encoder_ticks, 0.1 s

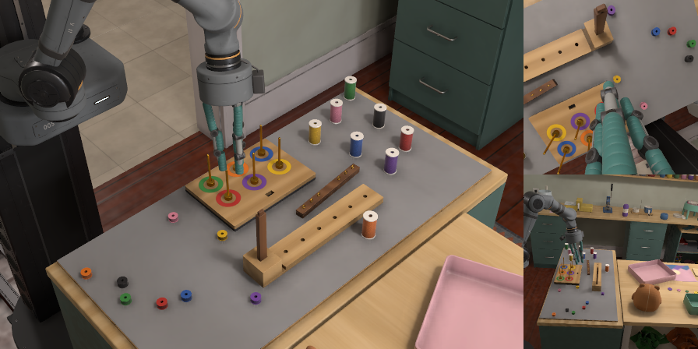R joints 5 -47 18 108 -34 60 17, 526 173 197, 22 -12 -97, 32 -93 19, 28. Torso joints 810. Camera 1376 -485 1136, -56 48 -67, 66 75 -2
2104,1511,2252,3274,1662,2728,2244,28,810

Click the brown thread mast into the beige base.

2113,1612,2326,3120,1721,2816,2124,28,810
